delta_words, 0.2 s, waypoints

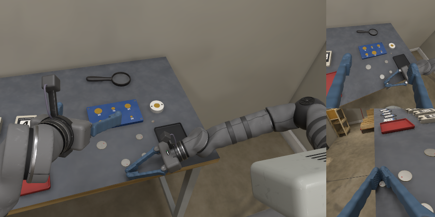R -26 836 480, -88 37 -29, -31 0 95, 0. L -124 510 439, 15 56 81, 99 -5 -15, 124. Camera 854, 7 73 68, 100 -10 0

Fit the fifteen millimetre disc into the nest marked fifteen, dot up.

R right 13 down 2 away 5 tipaway 0 L right 0
